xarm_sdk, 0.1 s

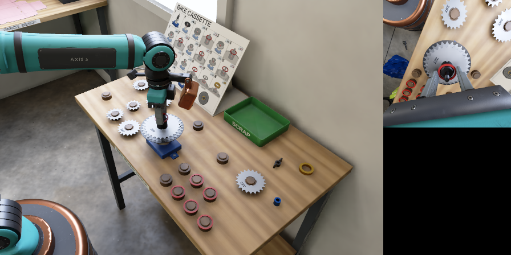R 582 -274 137, 0 0 -100, 82 57 0, 42. Base. Camera 97 -847 789, 54 49 -69, 68 -73 0
arm.set_servo_cartesian([581.6, -273.5, 136.8, 179.9, -0.1, 124.9])
arm.set_gripper_position(323)
base.move(0.0, 0.0, 0.0)

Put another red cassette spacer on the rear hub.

arm.set_servo_cartesian([581.1, -274.4, 134.5, 180.0, -0.1, 124.9])
arm.set_gripper_position(246)
base.move(0.1, 0.0, 0.0)
